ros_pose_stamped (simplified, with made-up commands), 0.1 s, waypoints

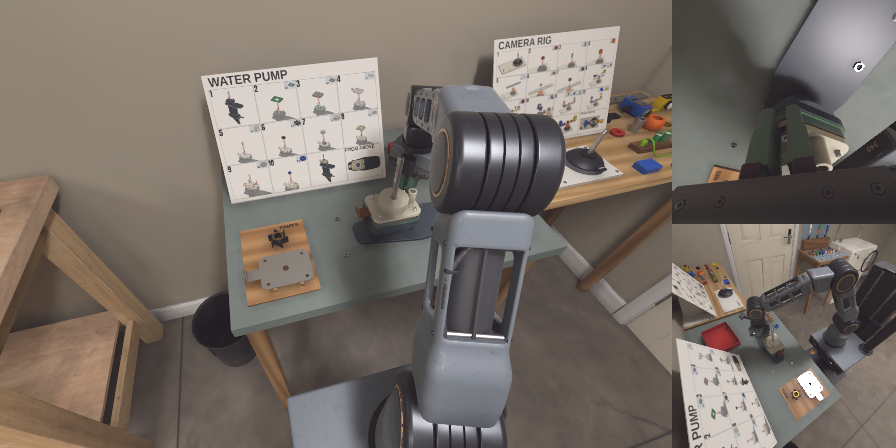R 516 -151 96, -3 3 -100, -78 -63 0, 9. Base. Head -14 49. Camera 16 147 590, 64 -16 -75, -25 -97 0
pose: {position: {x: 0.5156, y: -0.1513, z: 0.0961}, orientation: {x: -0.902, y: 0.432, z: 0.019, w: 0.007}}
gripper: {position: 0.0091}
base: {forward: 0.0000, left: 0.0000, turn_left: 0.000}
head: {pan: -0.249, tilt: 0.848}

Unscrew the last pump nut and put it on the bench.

pose: {position: {x: 0.5190, y: -0.1475, z: 0.0961}, orientation: {x: -0.968, y: 0.250, z: 0.015, w: 0.012}}
gripper: {position: 0.0191}
head: {pan: -0.244, tilt: 0.847}
